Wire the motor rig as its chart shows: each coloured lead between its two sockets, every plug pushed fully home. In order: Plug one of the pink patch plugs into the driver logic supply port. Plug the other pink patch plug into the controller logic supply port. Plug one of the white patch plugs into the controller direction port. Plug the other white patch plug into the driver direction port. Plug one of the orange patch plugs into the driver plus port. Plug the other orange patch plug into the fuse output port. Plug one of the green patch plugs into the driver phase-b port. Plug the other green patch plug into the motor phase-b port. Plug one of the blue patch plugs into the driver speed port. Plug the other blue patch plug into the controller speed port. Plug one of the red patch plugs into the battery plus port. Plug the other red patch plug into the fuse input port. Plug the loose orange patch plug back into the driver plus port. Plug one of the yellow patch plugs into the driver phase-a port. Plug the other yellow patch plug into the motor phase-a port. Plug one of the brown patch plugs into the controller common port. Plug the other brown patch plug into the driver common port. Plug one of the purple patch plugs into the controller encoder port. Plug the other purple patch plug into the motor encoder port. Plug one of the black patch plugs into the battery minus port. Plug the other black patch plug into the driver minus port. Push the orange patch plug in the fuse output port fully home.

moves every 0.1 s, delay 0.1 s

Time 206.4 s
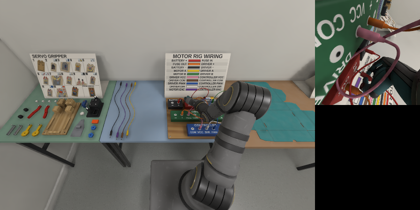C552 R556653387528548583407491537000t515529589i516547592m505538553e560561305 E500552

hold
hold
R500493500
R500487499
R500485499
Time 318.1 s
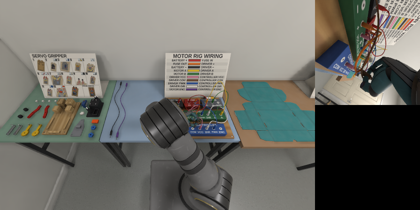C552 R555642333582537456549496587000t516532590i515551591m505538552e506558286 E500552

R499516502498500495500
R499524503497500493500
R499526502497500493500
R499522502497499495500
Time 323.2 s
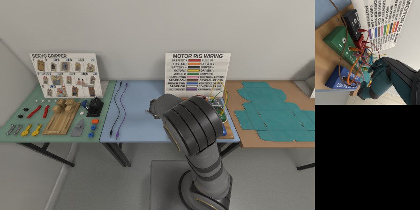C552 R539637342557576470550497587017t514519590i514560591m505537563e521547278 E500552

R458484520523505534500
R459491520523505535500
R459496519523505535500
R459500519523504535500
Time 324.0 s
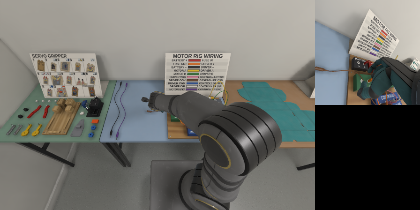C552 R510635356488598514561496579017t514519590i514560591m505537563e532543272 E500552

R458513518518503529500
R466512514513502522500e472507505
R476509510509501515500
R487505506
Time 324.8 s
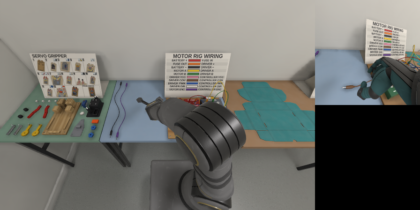C552 R496639362461586533564500577017t514519590i514560591m505537563e523546274 E500552

hold
R501507503492497501500t500499500i500501500
R500514506484493501500
R499519510478490501500
R497520511475487501500t500499500
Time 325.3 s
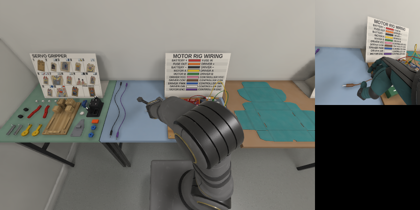C552 R496641362460588527563505578018t514518590i514561592m505537563e522546275 E500552

R496521512475484501500
R494527513478478501500
R493533514485473502500
R493536515501471504500
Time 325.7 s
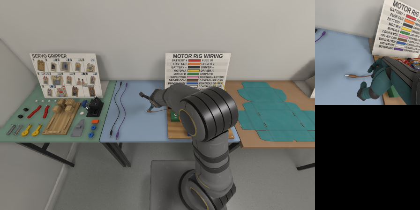C552 R494650365459591493548527584019t514518590i514561592m505537563e528551292 E500552

R495535514516473507500
R496534513527477511500e501517525
R496532511530482512500e497520526
R496529509524488511500e495522526
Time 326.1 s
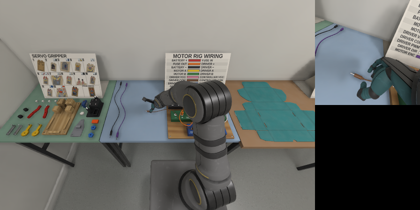C552 R492661370455589494521517596019t514518590i514561592m505537563e530556301 E500552

R497524508516493507500
R499516505
hold
hold
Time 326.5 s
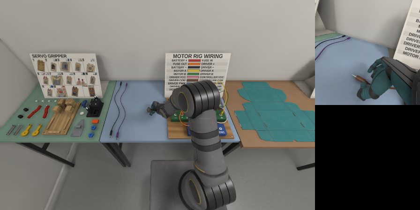C552 R491668373448585505512501599019t514518590i514561592m505537563e529562307 E500552

hold
hold
R495508500500500499500t500504500i500496500
R491515500t500505500i500495500
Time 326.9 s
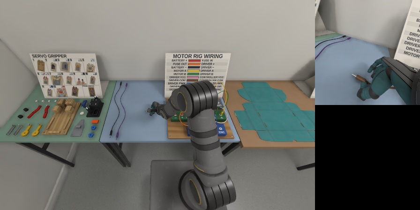C552 R490668373448585506512501599018t514518590i514561592m505537563e528562307 E500552

R490517500
R494513500500501499500i501495500
R498507500i501495500
Rt500501500i500495500
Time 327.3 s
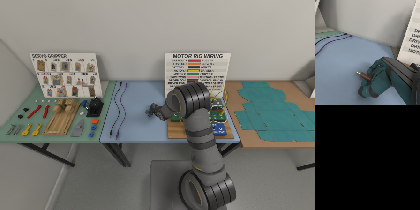C552 R488672373449586506512500599011t514523590i515555591m505537563e525565309 E500552

Rt500502500i500495500
Rt500503500i500495500
R500499499t500503501
R501494499t500504501i501496501
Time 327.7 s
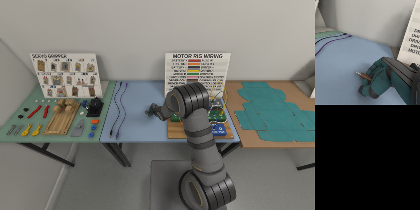C552 R488673373449586506512500599006t515525590i515550591m505537563e524565309 E500552

R501485500i501496501
R501478500t500503500i501495500
R501480500t500501499i500498498m500500499
Rt500504497i500495496m501500497
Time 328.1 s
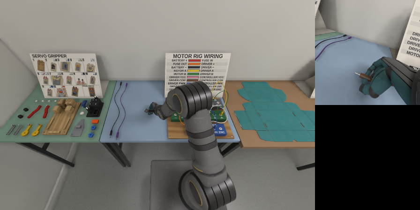C552 R488668373449586506512500599003t515527591i516547593m505537563e526562306 E500552

R500495500t501508495i501492494
Rm500500497
Rt501509496i502491496m500500497
hold
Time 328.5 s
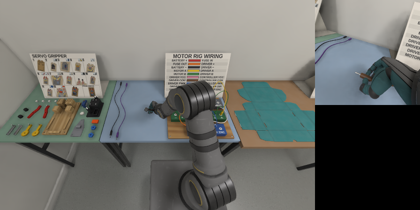C552 R488667373449586506512500599002t515528590i516547591m505537559e526561305 E500552

R501497500t501511496i502490495m500500497
R501486500t502517491i501485489
R501470500t503518490i501484488m500500497
R502449501497499495500t504519489i504483488
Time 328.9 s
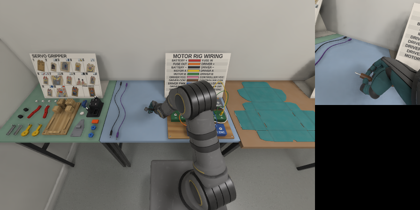C552 R488663373449586506512501599001t514528590i516546591m505537556e527559304 E500552

R505433500492499490500m500500498
R515425499487499481500m500500498
R529424496482500474500m500501498
R546432493479502468500
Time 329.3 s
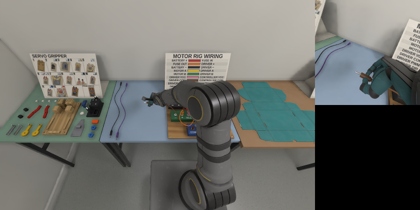C552 R491643372463593496512509599001t515528590i516546592m505537553e534550292 E500552

R559444490478504464500
R569458487479506461500
R575470487482507459500
R578479487487507457500
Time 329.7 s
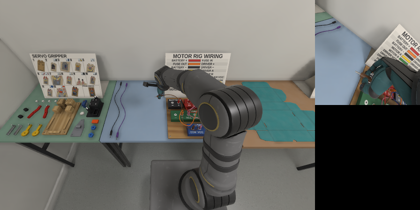C552 R512628368499597476524523594001t515528590i516546592m505538553e535547286 E500552

R579487487492506456500
R581494487496504455500
R583501487499502455500
R583511487501499457500
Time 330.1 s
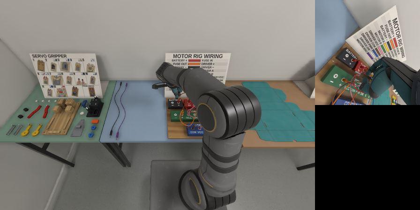C552 R538625364541586469538515591001t515528590i516546592m505538553e535547286 E500552

R580521487502497461500
R564536489501497472500
R546547492501497482500
R526548496e497515528
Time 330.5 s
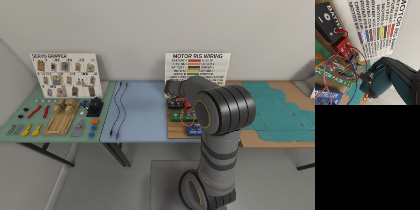C552 R560633360568568472539500592001t515528590i516546592m505538553e534549290 E500552

R513541498
R505526499
R502514499
Rt502519489i504482487
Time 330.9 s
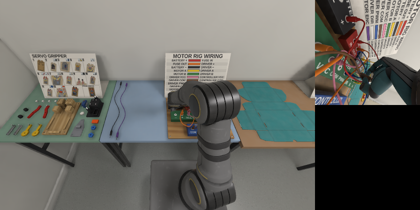C552 R563643360571565473538498593001t515528590i516546592m505538553e533552296 E500552

hold
hold
hold
R495505498499500499500
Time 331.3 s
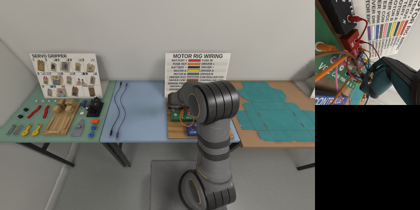C552 R563643360571565473538498593001t515528590i516546592m505538553e533552296 E500552

R491511495
R490516495499500498500
R494519497499500498500
R497519499499500497500
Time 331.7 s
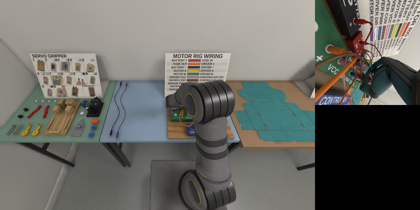C552 R561647358572564472538498593001t515528590i516546592m505538553e532554298 E500552

R499519500
R500516500499500498500
R501512501
R506507502
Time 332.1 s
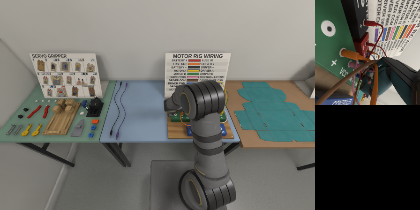C552 R560653358573562471538499593001t515528590i516546592m505538553e529558303 E500552

R511503503
R511500503
R508499502
hold
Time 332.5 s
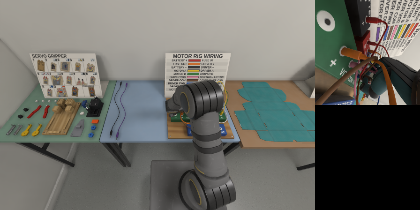C552 R563653359573562471538499593001t515528590i516546592m505538553e530558304 E500552

hold
hold
R501502500
R500504500
R499505501
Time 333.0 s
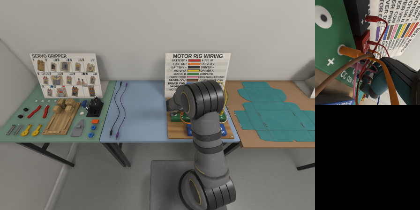C552 R563653359573562471538499593001t515528590i516546592m505538553e530558303 E500552

R497505502
R496504502
R495503502
hold
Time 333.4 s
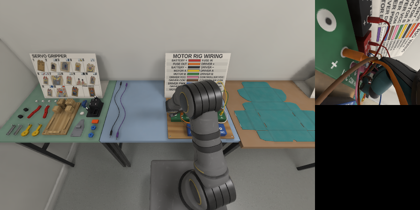C552 R562655360573562471538498593001t514529590i516547592m505538553e529559305 E500552

hold
hold
R499501500
hold
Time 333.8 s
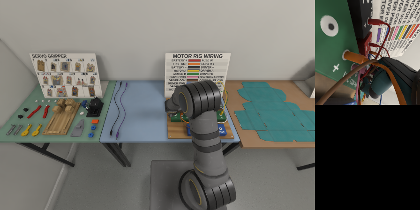C552 R562655360573561471538498593001t514529590i515547592m505538553e529560305 E500552

hold
R499504500501500504500
R499506500501499507500
R500509500502499510500
R500511500502499510500
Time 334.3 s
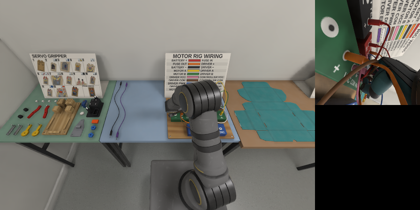C552 R562656360571564472538499593001t514529590i515547592m505538553e530559304 E500552

R500514499502499508500
R500517499
hold
R500511500
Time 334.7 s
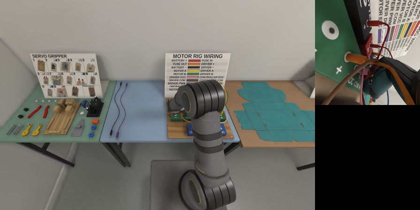C552 R561659360566570474537499593001t512529590i515547592m505538553e531559305 E500552

hold
hold
hold
R501506500498497501500
R501504500498495501500t505513494i503486490m500499502
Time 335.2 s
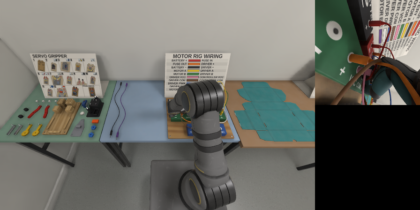C552 R560662359566571474538499593001t511529589i515547593m505538553e529562304 E500552

R501502500498494500500t504502500i501499497m500500505
R501501500499494500500t503494503i499508499m500499508
R501501500499497500500t503492502i499510499m500499508
R501500500500501500500t502492501i498510500m500499507
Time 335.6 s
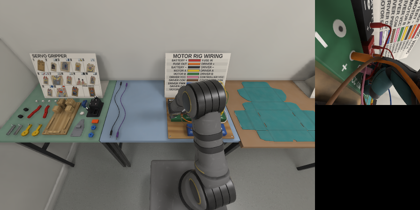C552 R561659360567571478531500595007t514525591i515553591m505537558e531558303 E500552

R502500500500505500500t502494500i499507500m500499505
R502499500500506500500t501496500i499505500m500500505
R498495502t501497500
R494489503i500501500m499501505
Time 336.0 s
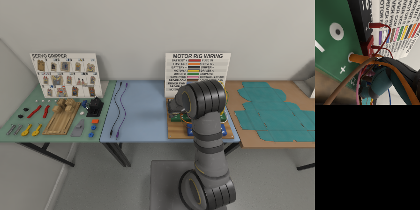C552 R561658360566571475535500594016t515520591i514560591m506536562e531558304 E500552

R487475505t500499500i500499500m499502504
R481460507499499501500t499502500i500497500m500501500
R471448503498492505500t499503500i500496500m500500498
R460444498496483509500
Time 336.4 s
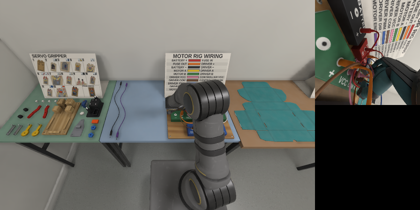C552 R555649362566571475534501594015t514520591i514559592m505537564e531554298 E500552

R446451490495475514500i500498500m500500498
R434463484494470517500
R426475481493467520500
R424483479492466522500
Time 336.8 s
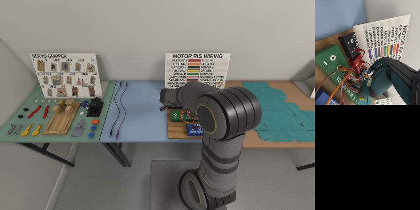C552 R540637359560579487510509599012t514522591i514557592m505537562e534547285 E500552

R424487479491465525500
R426490480490466526500
R427493481489466527500
R428496483487467527500
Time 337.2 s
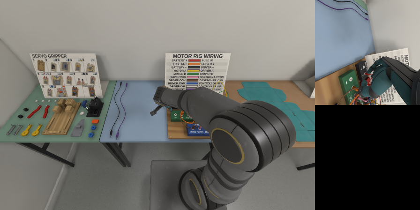C552 R516633353541591497471516594012t514522591i514557592m505537562e537543273 E500552

R428500484485468527500
R429505486484469526500
R428510487482469525500
R428514487481468524500
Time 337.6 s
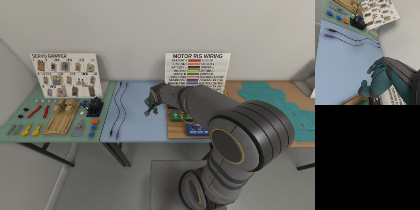C552 R493634347518598492437518575012t514522591i514557592m505537562e537543273 E500552

R426517486479467523500
R425520485478467522500
R423523485478467520500
R424529484478467518500
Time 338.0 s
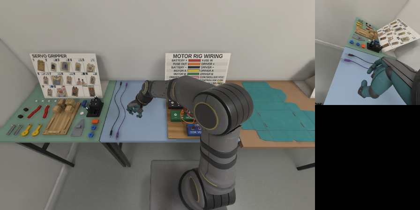C552 R470639342502596473412514545012t514522591i514557592m505537562e534548289 E500552

R431541483480467516500
R441553482482469514500
R460561484486476511500
R478562487490483507500
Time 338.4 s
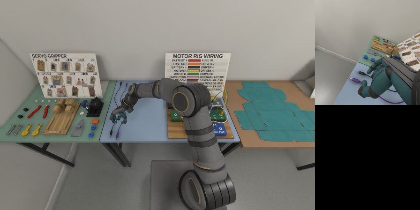C552 R447653335500588452400504506012t514522591i514557592m505537562e523572314 E500552

R491553490
R498539493
R500523496
R501511498500500501500
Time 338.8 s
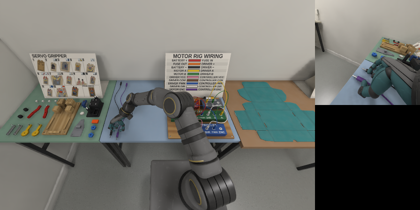C552 R444667333502585448400501498012t514522591i514557592m505537562e520584319 E500552

hold
hold
hold
R501504497
R502507493
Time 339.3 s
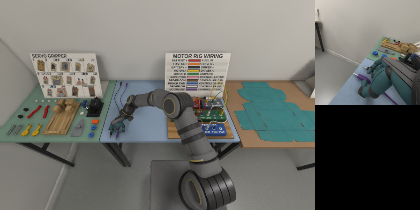C552 R444668332501586448400500498012t514522591i514557592m505537562e520585319 E500552

R502508493
R502507495
R502505498
R502505499
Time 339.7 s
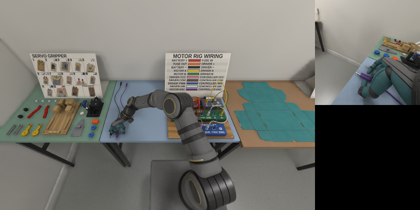C552 R445670331501586448400500498012t514522591i514557592m505537562e520585320 E500552

R502504500
R502504500
R501504500
R500504500
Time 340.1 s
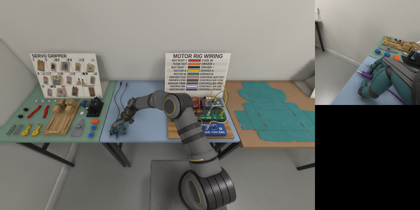C552 R445672330501585448400500498012t514522591i514557592m505537562e520586320 E500552

R500503500
hold
hold
Rm500500501
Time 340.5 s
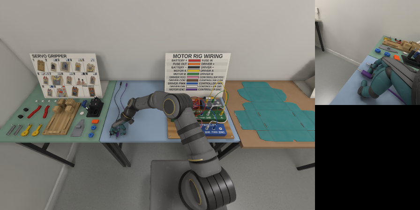C552 R445672331501586448400500498012t515522590i514556591m505537562e520587320 E500552

Rt499502500i500498500
Rt500504500i501496500
hold
Rt500504500i500501500
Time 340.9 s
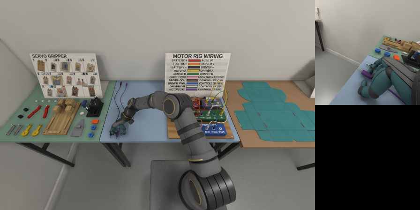C552 R445672331501586448400500498010t515523590i515555591m505537562e520587320 E500552

hold
hold
Rt499502501
hold
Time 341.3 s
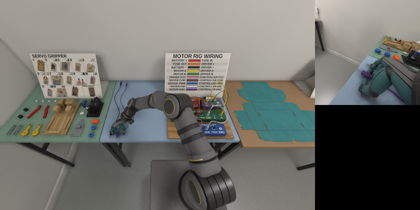C552 R445673331501586448400500498007t516526590i515555591m505537562e520587320 E500552

hold
Rt499502500
Rt499502500
hold
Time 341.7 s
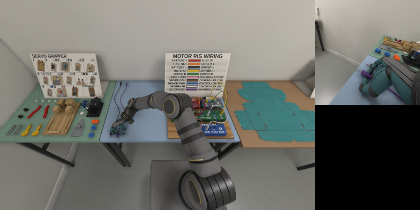C552 R445673331501586448400500498006t516528590i515556591m505537562e520587320 E500552

Rt499502500
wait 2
Rt499498500i500499500
Rt499501499i500496499m500500499
Rt500505497i501492497m500500497
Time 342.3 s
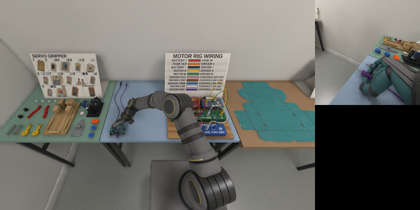C552 R445673331501586448400500498005t515529590i515555591m505536562e520587320 E500552

R501501500t500507497i501492497
R501497500i501493498m500500497
R501491500t500506498m500500497
R501483500t500504498i501496499
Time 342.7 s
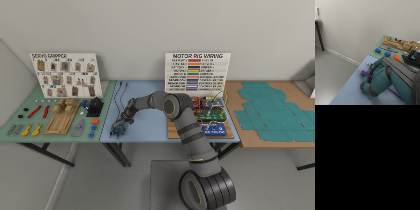C552 R445672331501586448400500498000t515531589i515551590m505537558e520586320 E500552

R501477500t500502500i500498500m500500497
R501481500t500501500i500499500
Rm500500498
R501495500t500503499i500497499m500501498
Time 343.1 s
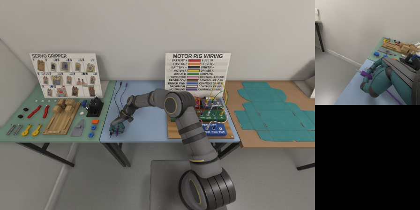C552 R445667331501586448400500498001t515531589i515552591m505537555e521583319 E500552

hold
hold
hold
R501485500t501505498i501494498
R502470500t501507497i502492497
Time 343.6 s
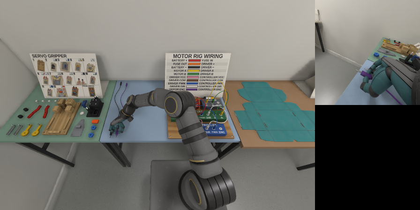C552 R445666331501586448400500498001t515531590i515551591m505538554e521582319 E500552

R508448500
R516434500m500500499
R527425501t501509496i501492495
R536422500t501510495i501490494
